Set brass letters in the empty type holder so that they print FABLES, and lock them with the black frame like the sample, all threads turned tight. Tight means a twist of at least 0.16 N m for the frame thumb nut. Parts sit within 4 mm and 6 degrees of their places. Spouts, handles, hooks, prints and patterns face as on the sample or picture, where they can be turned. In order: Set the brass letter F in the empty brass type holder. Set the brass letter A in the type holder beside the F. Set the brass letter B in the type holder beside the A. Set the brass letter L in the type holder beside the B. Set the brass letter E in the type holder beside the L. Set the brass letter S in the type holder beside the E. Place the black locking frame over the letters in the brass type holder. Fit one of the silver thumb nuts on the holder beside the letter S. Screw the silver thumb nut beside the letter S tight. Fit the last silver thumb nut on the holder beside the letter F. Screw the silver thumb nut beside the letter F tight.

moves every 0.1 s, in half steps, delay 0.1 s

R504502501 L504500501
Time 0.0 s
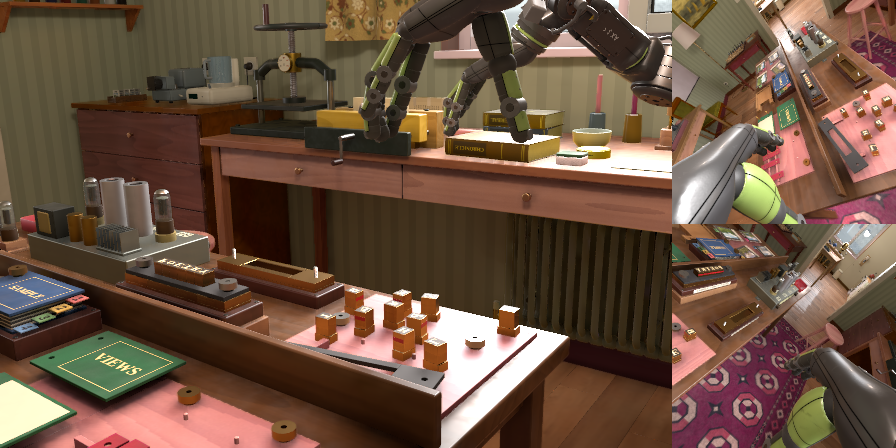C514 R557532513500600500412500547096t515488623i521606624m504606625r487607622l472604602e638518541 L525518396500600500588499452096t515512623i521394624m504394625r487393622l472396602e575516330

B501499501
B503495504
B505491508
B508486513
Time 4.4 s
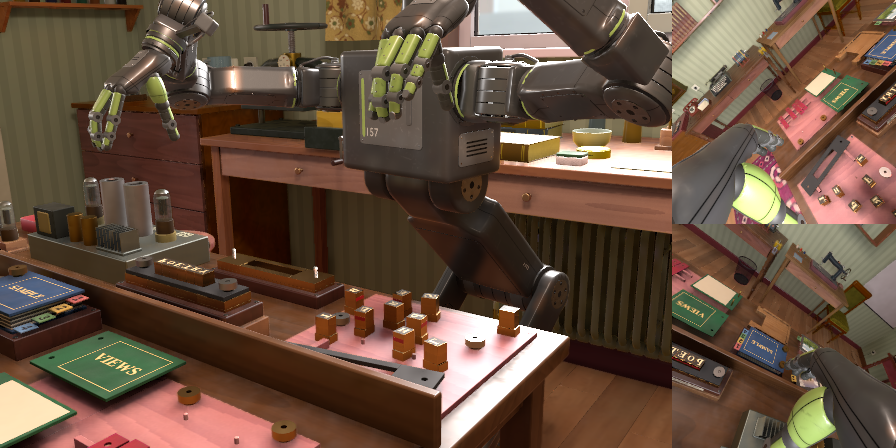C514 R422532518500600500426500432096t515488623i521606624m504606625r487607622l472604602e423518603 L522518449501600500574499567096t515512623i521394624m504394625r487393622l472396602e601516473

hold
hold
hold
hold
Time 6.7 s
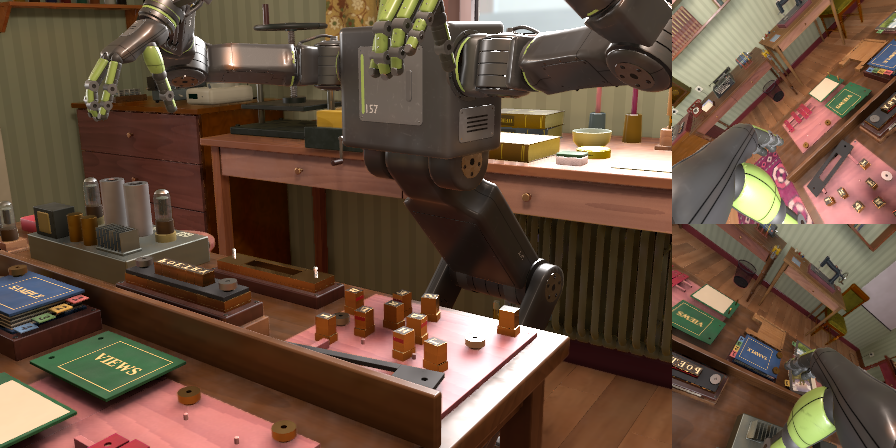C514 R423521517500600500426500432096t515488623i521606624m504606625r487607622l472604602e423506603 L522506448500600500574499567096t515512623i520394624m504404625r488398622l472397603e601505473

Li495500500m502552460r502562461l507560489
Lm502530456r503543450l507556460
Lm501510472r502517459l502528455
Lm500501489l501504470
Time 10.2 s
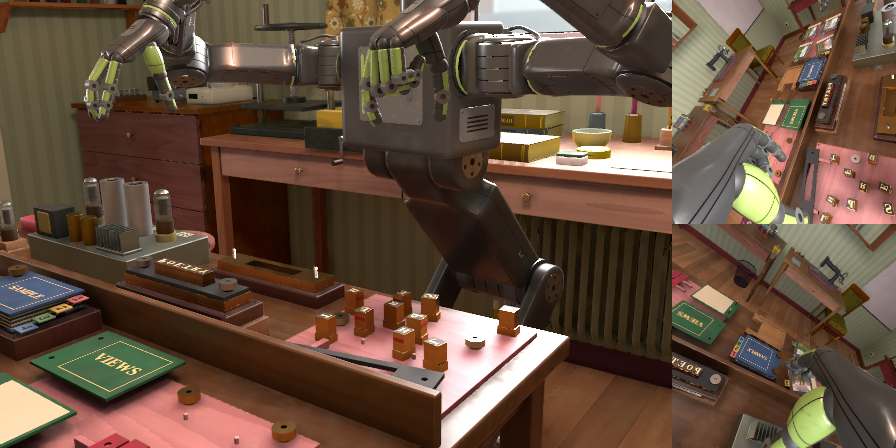C514 R423521517500600500427500432096t515488623i521606624m504606625r487607622l472604602e423506603 L519524452501600500600499500040t515495625i515423625m506456575r490460566l479461560e603512474

R499502504 L483570517500586500500t500489500i500505500e456518484
L483572517500586500500t500489500i500504500
L483570517498586500500t500490500i500502500
L485572517498586500500t500497499i500506499
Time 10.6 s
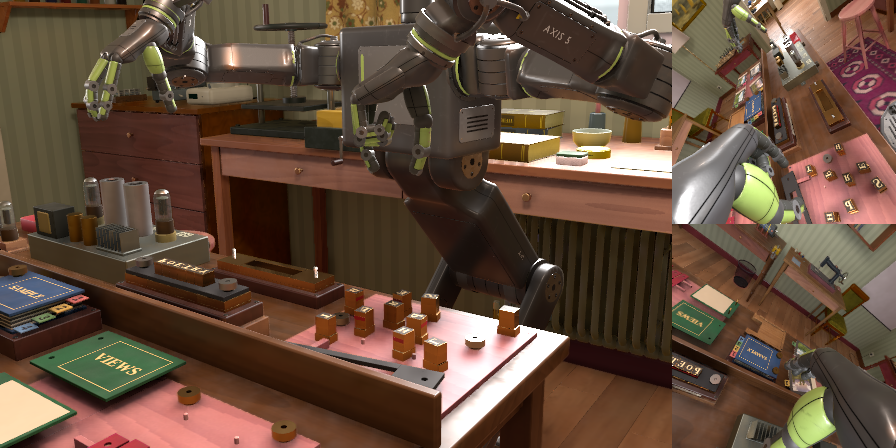C514 R422521517500600500426500432096t515488623i521606624m504606625r487607622l472604602e423506603 L515539455501600500580500441023t515481625i515431626m506456574r490460566l479461560e592517470

L485572517500586500500t501484496i502519494m500500498r500499498l500500498
L483572515500586500500t500496499i500504499m500501500r500499500l500500499
L483572515498588500500t501485497i502511497m500500498r500500498l500500499e418512495
L483570517498586500500t499504502i498488503m500500501r500500501l500500501e425490496
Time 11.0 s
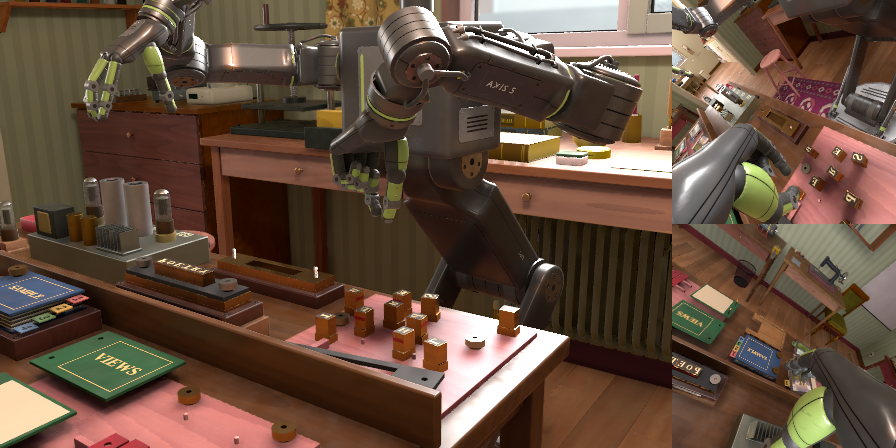C514 R422521517500600500426500432096t515488623i521606624m504606625r487607622l472604602e423506603 L511555458500600500529500404007t516471623i516442623m506457574r490459565l479461558e576523468

L485568517500584500500e427474497
L487568516500582500500e435474502
L490560510500572502500e440478503
L493550507500560502500i500499500e452484505
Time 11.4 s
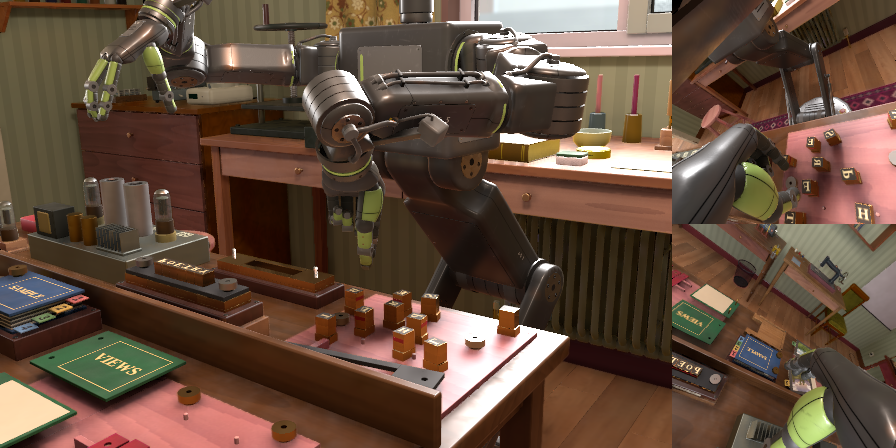C514 R422521517500600500426500432096t515488623i521606624m504606625r487607622l472604602e423506603 L508569461501600500468500405014t515474624i515433625m506456574r490460566l478461559e563518469

L497536506500542500500e466486506
L499524504498528500500e479490504
L502514502498514500500
L502506502
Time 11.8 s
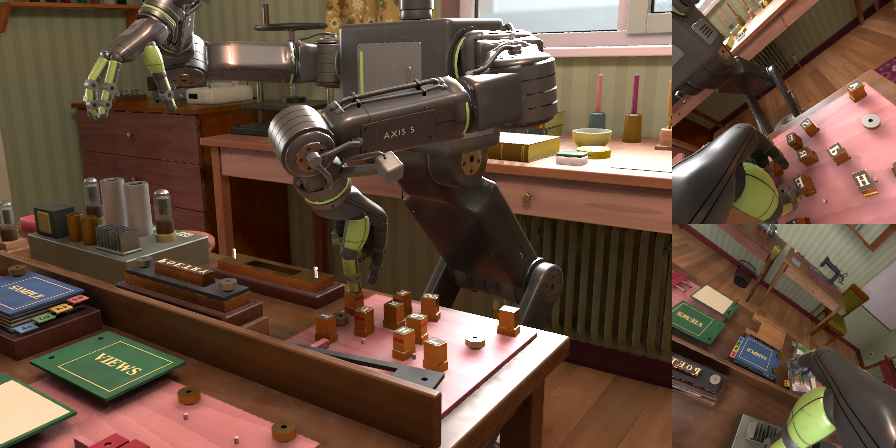C514 R422521517500600500426500432096t515488623i521606624m504606625r487607622l472604602e423506603 L507576462500600500443500418015t515475624i515432625m506456574r490460566l478461559e558517469

hold
hold
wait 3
L501502504
hold
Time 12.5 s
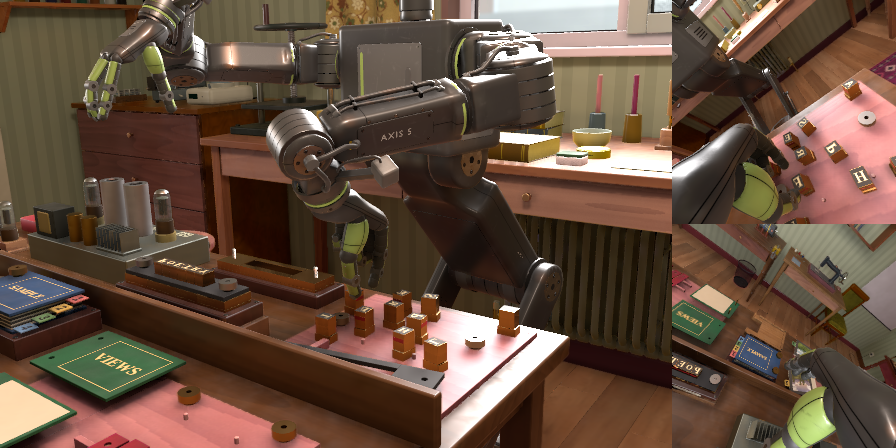C514 R422521517500600500426500432096t515488623i521606624m504606625r487607622l472604602e423506603 L507577462501600499443500418015t515475624i515432625m506456574r490460566l478461559e558517469

hold
hold
L499514504
L497526506502500500500
L497534508
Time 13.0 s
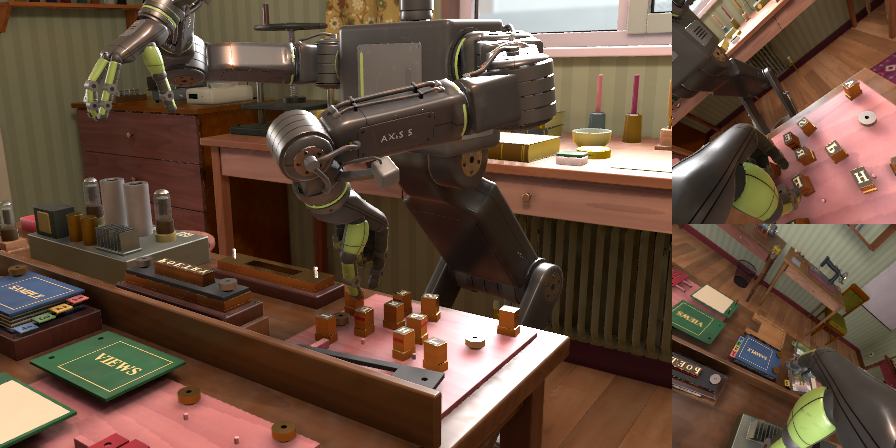C514 R422521517500600500426500432096t515488623i521606624m504606625r487607622l472604602e423506603 L507579462501600500443500418015t515475624i515432625m506456574r490460566l478461559e557518470

L499534506
L501530504
L500522502500500502500
L500512502
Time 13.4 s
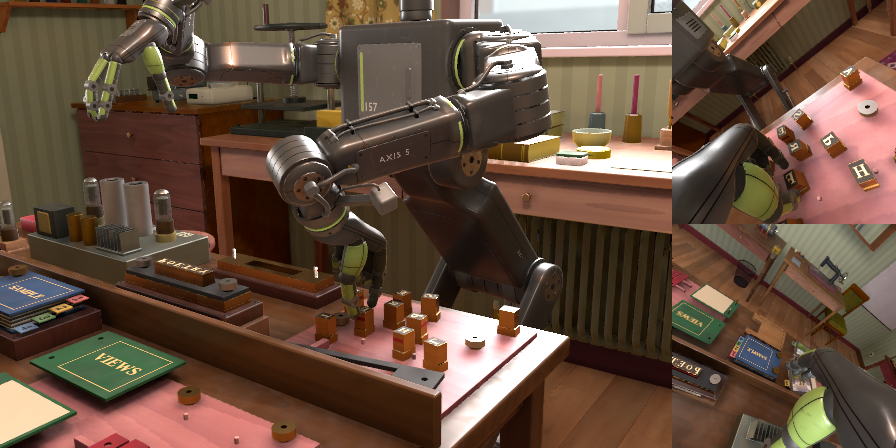C514 R422521517500600500426500432096t515488623i521606624m504606625r487607622l472604602e423506603 L507584463500600501443501418015t515475624i515432625m506456574r490460566l478461559e557521470

hold
hold
Lt500495500i500504500
hold
Lt500495500i500504500
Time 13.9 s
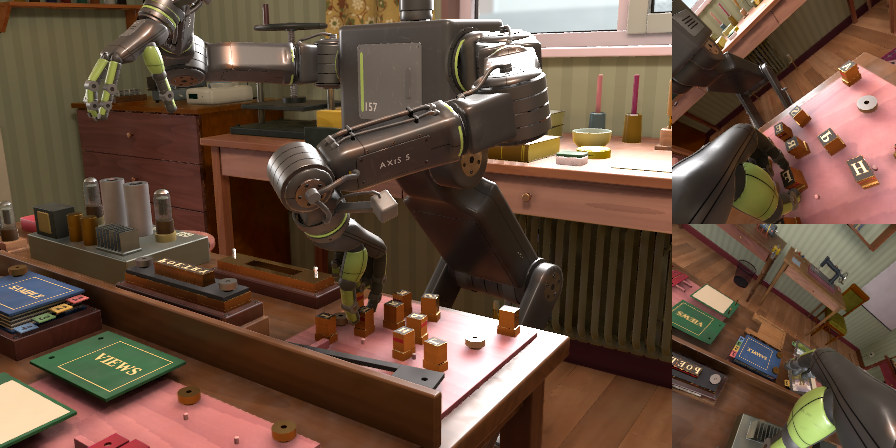C514 R422521517500600500426500432096t515488623i521606624m504606625r487607622l472604602e423506603 L507586463500600501443500418012t515472624i515434625m506456574r490460566l478461559e557522470

Lt500496500i500504500
Lt500500499i500501500
Lt501496499i501504499m500500499
L502502502t501491497i501508497m500500497r500500497l501500497
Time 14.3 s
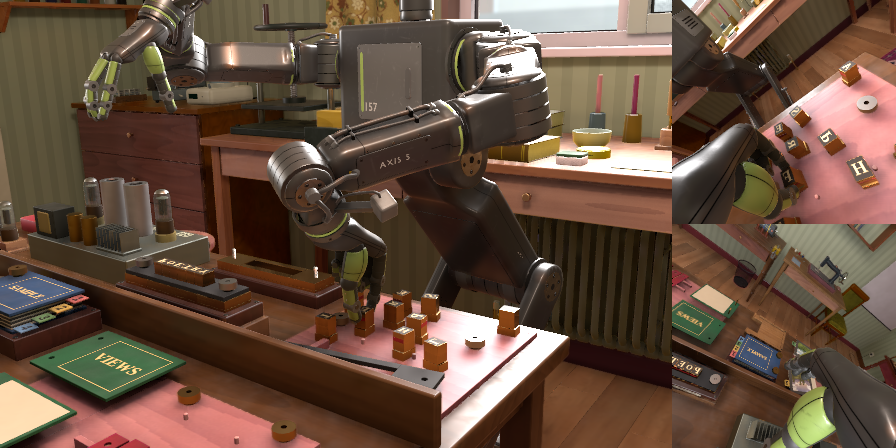C514 R422521517500600500426500432096t515488623i521606624m504606625r487607622l472604602e423506603 L507586463500600501443500418009t515470624i515436626m506456574r490460566l478461559e557521470

Lt501491498
Li501507498m500500497r500500497
Lm500500497r500500497l501499497
Lm500500497
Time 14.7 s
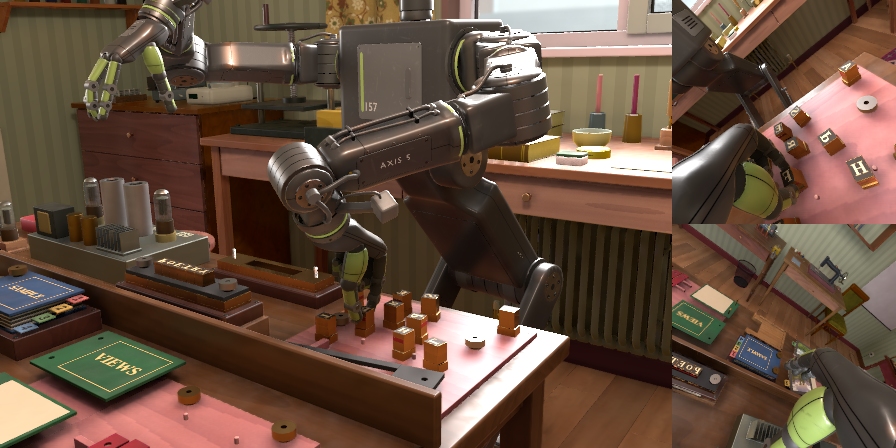C514 R422521517500600500426500432096t515488623i521606624m504606625r487607622l472604602e423506603 L507586463500600501443500418008t515469624i516437625m506456570r490460562l479461556e557522470

Lm500500497r500500497l500500498
Lm500500497r500500497l500500498
L502498502
L502480502m500500497r500499498l500499498
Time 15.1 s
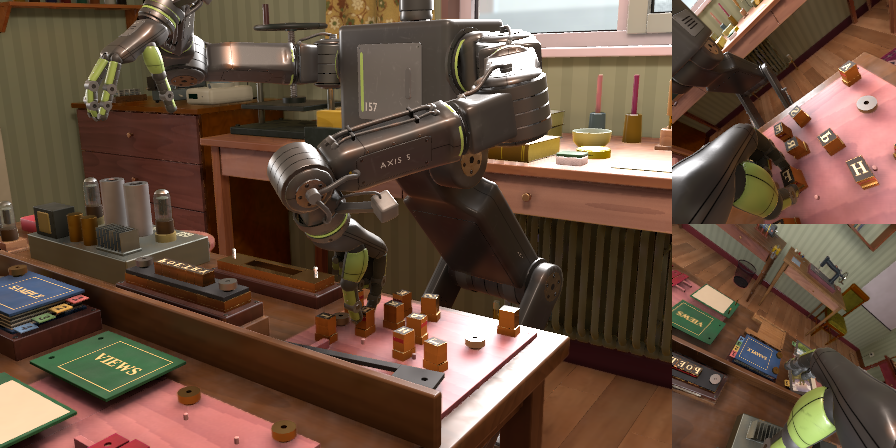C514 R422521517500600500426500432096t515488623i521606624m504606625r487607622l472604602e423506603 L507586463500600501443500418008t515469624i516437625m507456567r490460559l479460553e557522470

L500460502
L495446507500492500500i501508498m500500497r500499498
L488440518500480500500e505468495
L477446536500458500500m500499498r499499499l500499499
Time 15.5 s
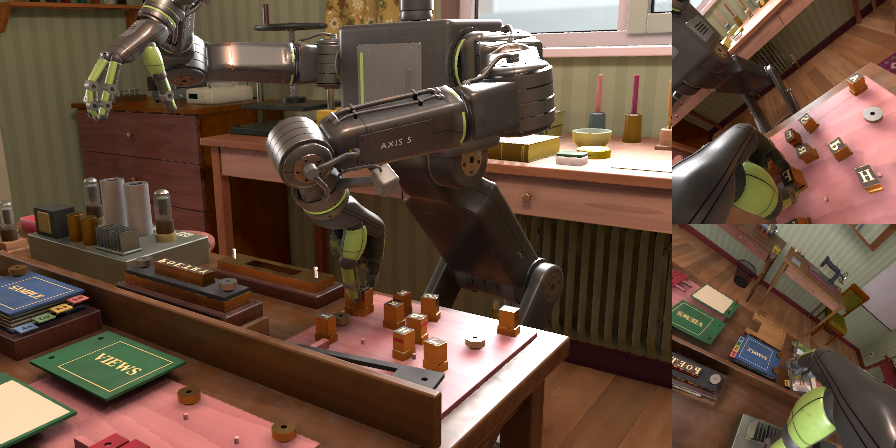C514 R422521517500600500426500432096t515488623i521606624m504606625r487607622l472604602e423506603 L506577463500600501446500416008t515469624i516437625m507456564r490459557l479459552e558519469

L464460550500438500500
L456476559500422500500
L456490561502410500500e542494494
L456496561502404500500
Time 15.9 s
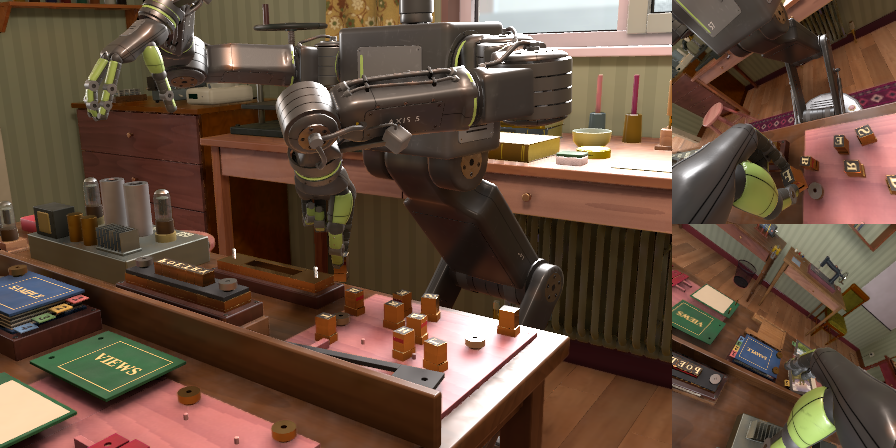C514 R422521517500600500426500432096t515488623i521606624m504606625r487607622l472604602e424507603 L497569475500600500500500400008t515469624i516437625m507455562r490458556l478458551e566515468

L459498557502404500500
L460500554502404502500
L462502552500404502500
L467502547500414502500e533472500
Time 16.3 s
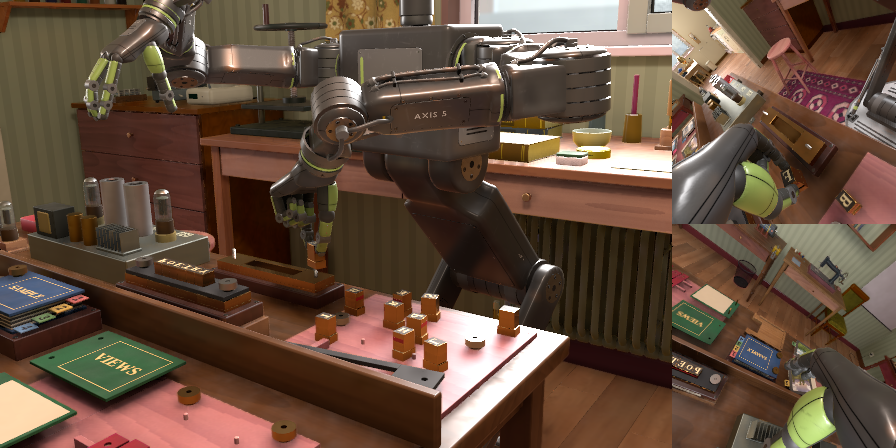C514 R423521517500600500427500432096t515488623i521606624m504606625r487607622l472604602e424507603 L489569487501600500565499424008t515469624i516437625m507455562r490458556l478458551e577515468

L470500541500424502500e518460501
L471502537500430502500
L475504536502434500500
L477500536502436500500e484488499
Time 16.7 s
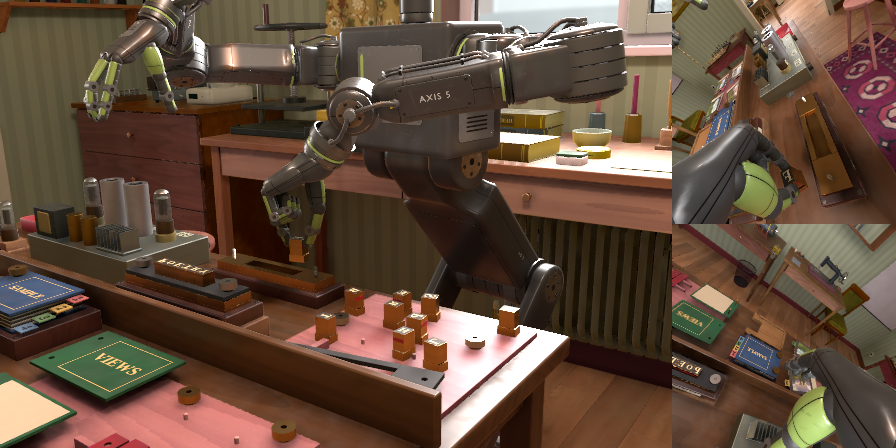C514 R422521517500600500426500432096t515488623i521606624m504606625r487607622l472604602e423506603 L483569495501600500594499467008t515469624i516437625m507455562r490458556l478458551e578508468

L477500536500438500500e470506498
L475502538500436500500
L470500539500432502500
L468502543500426502500
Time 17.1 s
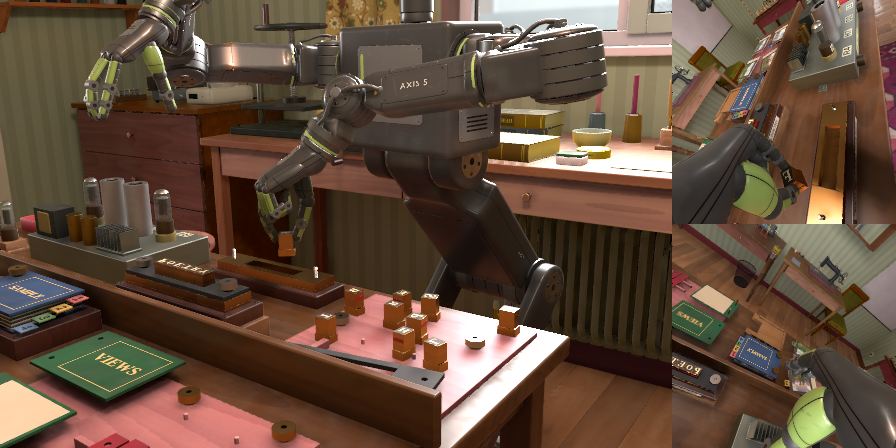C514 R422521517500600500426500432096t515488623i521606624m504606625r487607622l472604602e423506603 L478569502501600501599499513008t515469624i516437625m507455562r490458556l478458551e569510468

L460504552500418500500
L456506559500416500500
L456512559498426500500e359510547
L463516554498442500500e385510548
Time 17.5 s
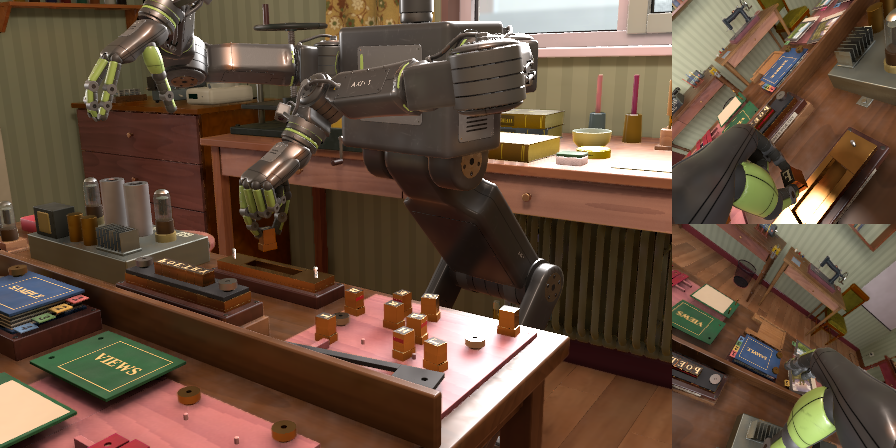C514 R422521518500600500426500432096t515488623i521606624m504606625r487607622l472604602e423506603 L469570514500600501576500565008t515469624i516437625m507455562r490458556l478458551e542513474

L474516540500460500500e421510540
L485512526500478500500
L494506511500490500500
hold
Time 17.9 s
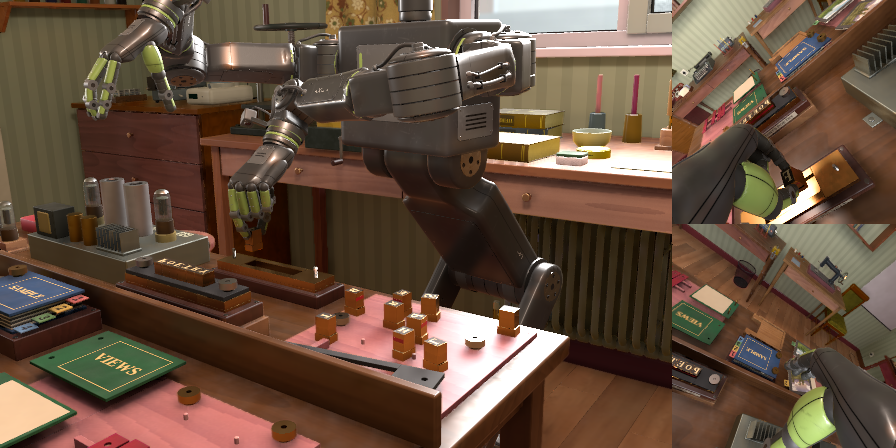C514 R422521518500600500426500432096t515488623i521606624m504606625r487607622l472604602e423506603 L465573520500600500562500579008t515469624i516437625m507455562r490458556l478458551e530515481

hold
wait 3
L502502498
hold
hold
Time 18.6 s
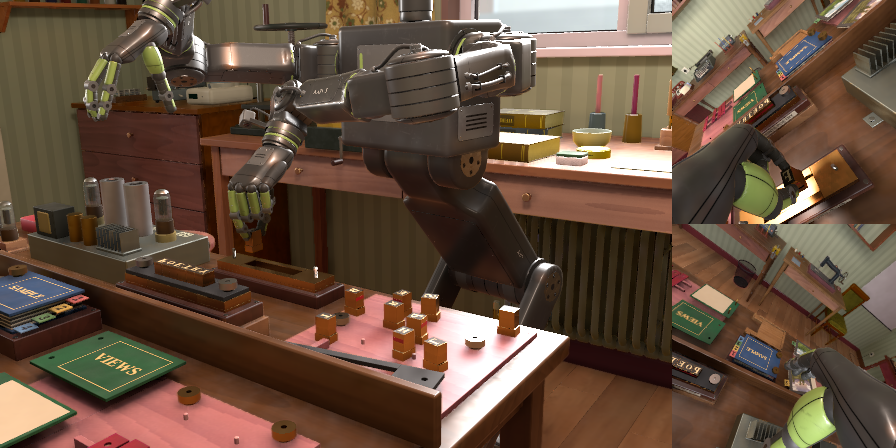C514 R422521518500600500426500432096t515488623i521606624m504606625r487607622l472604602e423506603 L465573520500600501562500579008t515469624i516437625m507455562r490458556l478458551e530515480

hold
L501512504500500502500
L501524508
L502526509500502502500
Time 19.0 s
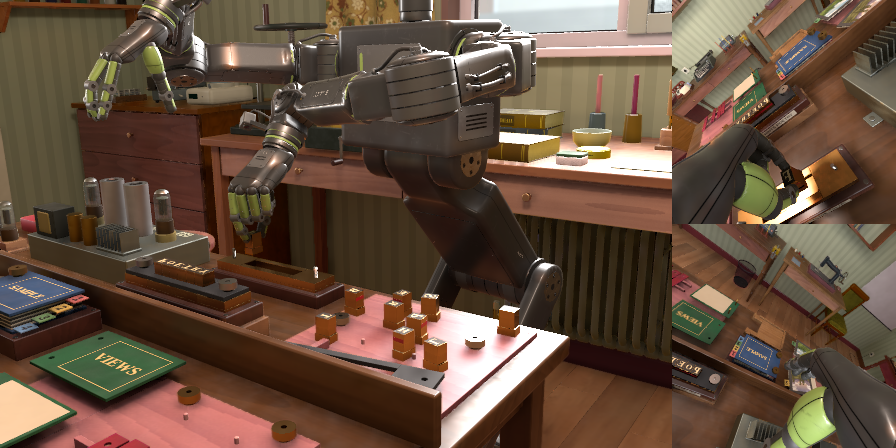C514 R422521518500600500426500432096t515488623i521606624m504606625r487607622l472604602e423506603 L464575521499600500562500579008t515469624i516437625m507455562r490458556l478458551e529517481

L501522504
L502520502
L502518502
L500516502
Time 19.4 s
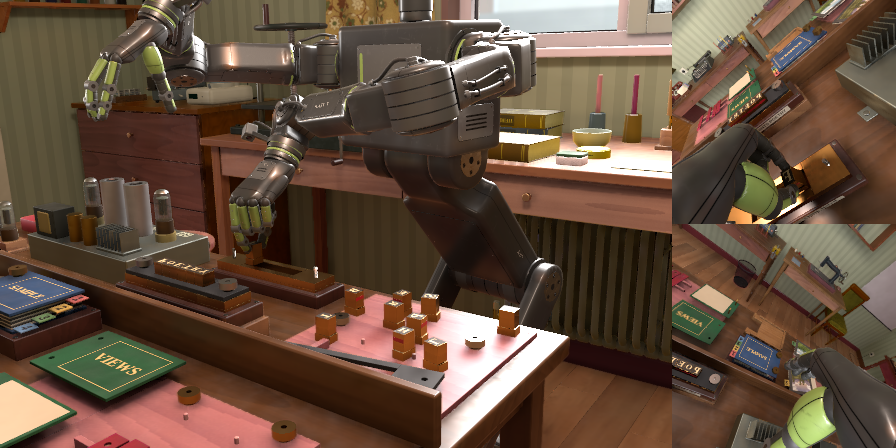C514 R422521518500600500426500432096t515488623i521606624m504606625r487607622l472604602e423506603 L464579521499600500562500578008t515469624i516437625m507455562r490458556l478458551e529520481

L500514500
L502510500
hold
hold
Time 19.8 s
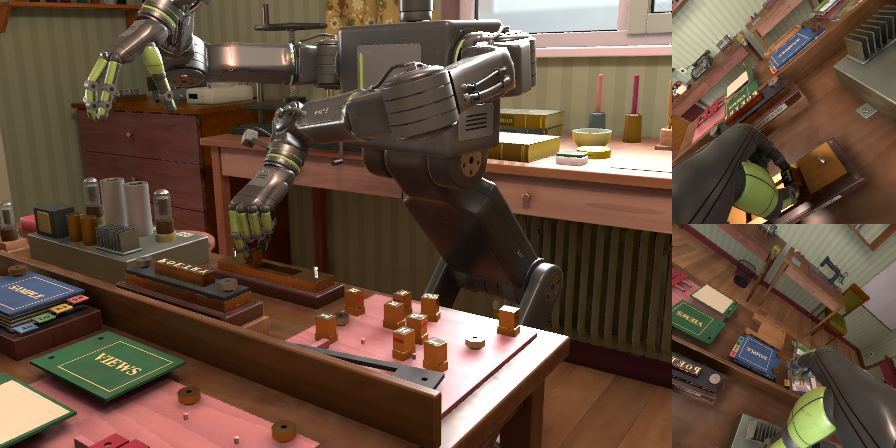C514 R422521518500600500426500432096t515488623i521606624m504606625r487607622l472604602e423506603 L464581521499600500562500578008t515469624i516437625m507455562r490458556l478458551e529521482

hold
Lt500496499i500504499
Lt500499500i500501500
L502500500t500502500i500498500
Lt500503500i500497500
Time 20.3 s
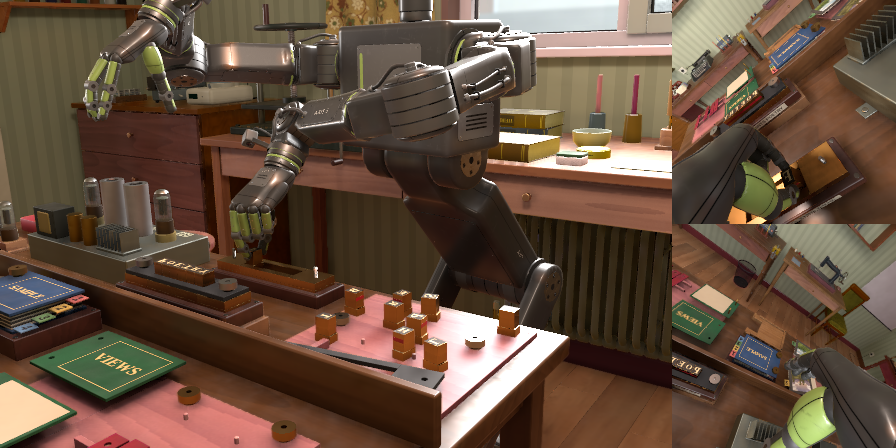C514 R422521518500600500426500432096t515488623i521606624m504606625r487607622l472604602e423506603 L464581521499600500562500578009t515470624i515436625m507455562r490458556l478458551e529521482

hold
Lt500502500m500500501r500500501l500500501
Lt500502500i500499500m500501505r500501504l500500503
Li500499500m500502507l500501503
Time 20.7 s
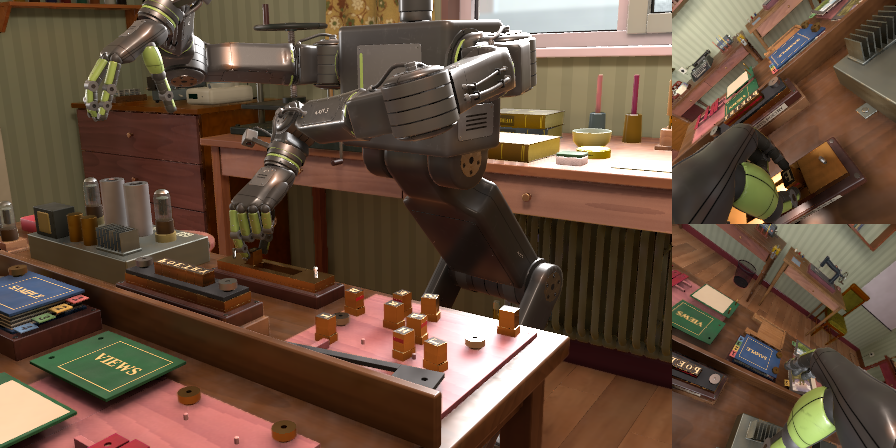C514 R422521518500600500426500432096t515488623i521606624m504606625r487607622l472604602e423506603 L464581521499600500562500578013t515473624i515433625m507455564r490458558l478458552e529521482

L502492500m500501508r500501507l501502505
L504476499l500501503
L518466491500496500500m500499505r500500504e512472488
L537468478500492500500m500500502r500500502l500500502e528470479
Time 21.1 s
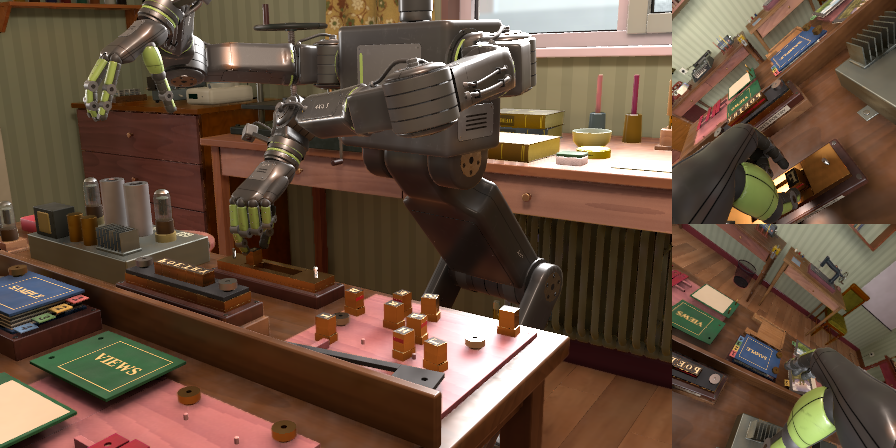C514 R422521518500600500426500432096t515488623i521606624m504606625r487607622l472604602e423506603 L466577520499600500562500579014t515474624i515432625m507457572r490460564l478460557e530518480

L560478462500484500500m499500502e548482470
L577486449500474500500r500500501e563490465
L588494441500464500500m500500501l501500501e567494470
L593498440500458500500e573494469
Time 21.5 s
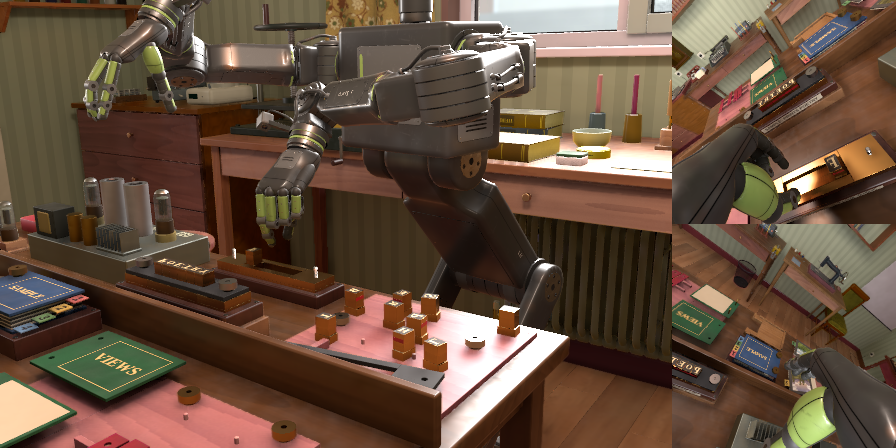C514 R422520518500600500427500432096t515488623i521606624m504606625r487607622l472604602e423506603 L480573510498600500546500589014t515474624i515432625m506457574r490460566l478460558e542516474

L593502440500452498500e566472474
L593502440500448498500l500501501e560452483
L590498441500446500500e559440487
L590500441500444498500e563456489
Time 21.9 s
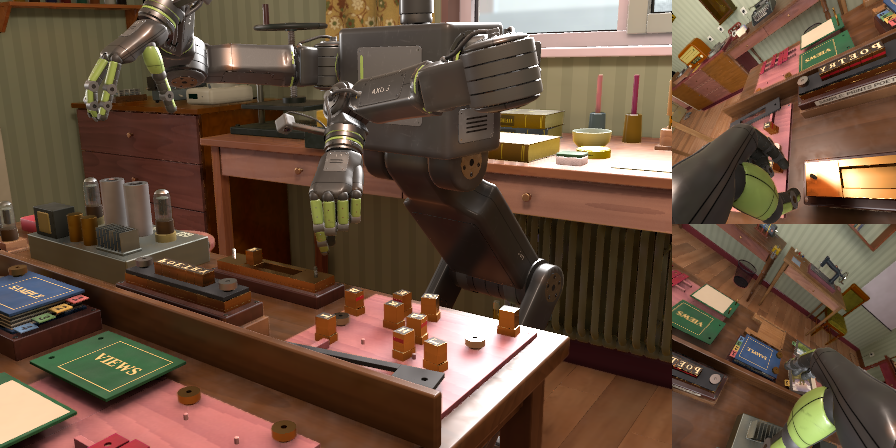C514 R422521518500600500427500432096t515488623i521606624m504606625r487607622l472604602e423506603 L500573497498600500511500599014t515474624i515432625m507457574r490460566l478461559e557508469

L590502441500442498500e564468494
L590504441500442498500e572480495
L588500441500442498500
L590500441500442498500
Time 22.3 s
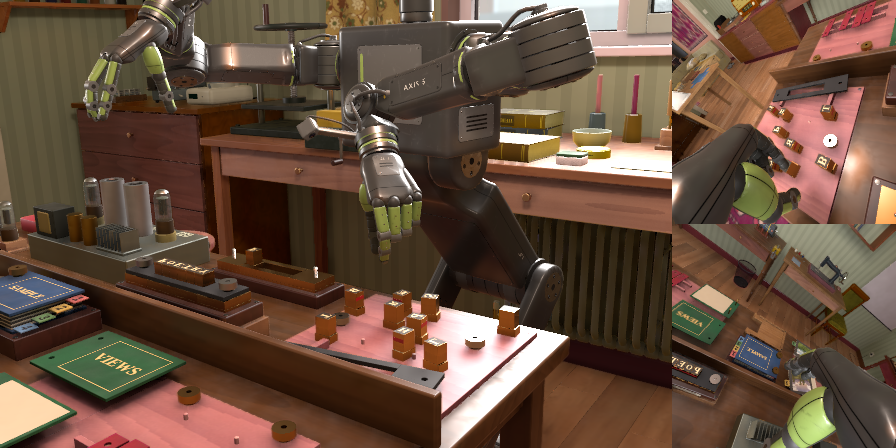C514 R422521517500600500426500432096t515488623i521606624m504606625r487607622l472604602e423506603 L519573483499600500469499595014t515474624i515432625m507457574r490460566l478461560e573505468

L590500441500446500500
L590502441500448500500
L590502441500452498500
L590502441500456498500e583500524
